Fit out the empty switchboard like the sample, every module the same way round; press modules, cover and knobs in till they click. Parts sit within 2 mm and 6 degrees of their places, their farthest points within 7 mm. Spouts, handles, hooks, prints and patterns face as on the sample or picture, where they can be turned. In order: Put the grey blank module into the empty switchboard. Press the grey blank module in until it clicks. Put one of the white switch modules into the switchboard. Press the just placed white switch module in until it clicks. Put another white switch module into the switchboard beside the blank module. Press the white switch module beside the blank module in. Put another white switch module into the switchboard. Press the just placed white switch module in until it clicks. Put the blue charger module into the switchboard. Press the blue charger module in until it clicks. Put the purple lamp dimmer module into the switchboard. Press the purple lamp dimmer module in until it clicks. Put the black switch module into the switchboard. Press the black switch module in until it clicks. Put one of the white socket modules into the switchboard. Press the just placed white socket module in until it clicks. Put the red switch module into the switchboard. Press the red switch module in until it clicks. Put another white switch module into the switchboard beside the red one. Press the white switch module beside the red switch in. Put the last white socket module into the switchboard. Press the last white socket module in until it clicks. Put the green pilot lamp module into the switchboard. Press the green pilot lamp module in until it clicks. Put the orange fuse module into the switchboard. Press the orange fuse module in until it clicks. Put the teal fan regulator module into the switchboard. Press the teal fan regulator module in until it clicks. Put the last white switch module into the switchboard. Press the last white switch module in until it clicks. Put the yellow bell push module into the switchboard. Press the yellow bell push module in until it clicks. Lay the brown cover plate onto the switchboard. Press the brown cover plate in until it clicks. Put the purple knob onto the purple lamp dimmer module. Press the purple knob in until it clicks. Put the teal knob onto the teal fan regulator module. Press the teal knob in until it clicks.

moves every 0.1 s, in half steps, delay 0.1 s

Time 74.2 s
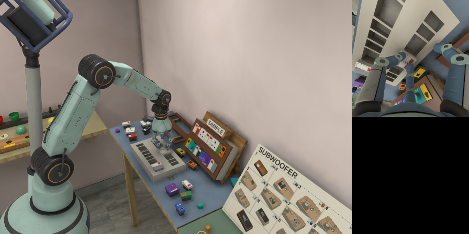C531 R479720551500600500583500556053t500478650i554531646m482509649e428607502

hold
R501498502
R501496497
R504490483500498500500
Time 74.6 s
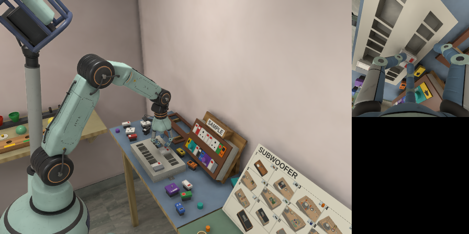C531 R479719551501600500583499556049t500482646i554531646m485509646e427606501

R509486462500494500500
R517488429500490500500
R524494402500488500500
R526498386500486500500
